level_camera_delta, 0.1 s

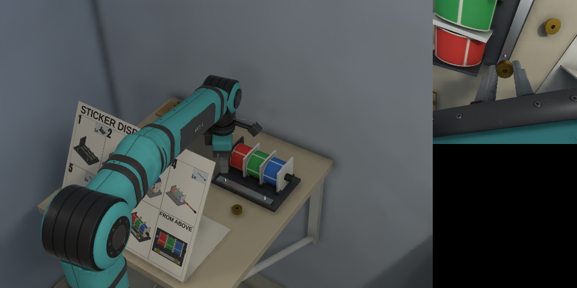R -34 1045 1123, 0 100 0, -4 0 -100, 25. Base. Camera 1946, -3 65 75, 100 5 0

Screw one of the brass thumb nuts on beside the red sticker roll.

R501522501500500500475 B500500500
